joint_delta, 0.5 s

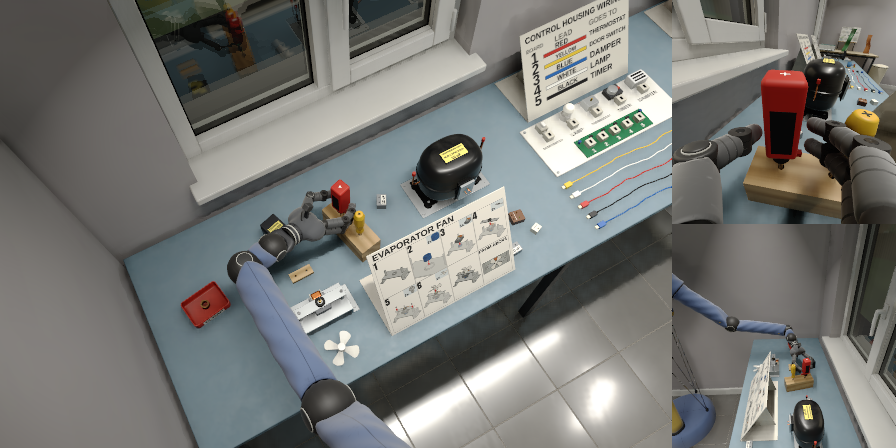R joints 32 27 55 45 73 -7 92, 359 -1126 152, -63 -70 -35, -75 67 1, 57, tips 0 -40 177, 15 39 178, -15 39 178. Torso joints 940. Base. Camera 272 -321 1642, 6 -44 -89, -100 -4 -4

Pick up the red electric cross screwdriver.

R500500500501501500499490t500505500i500495500m500495500 B500500500
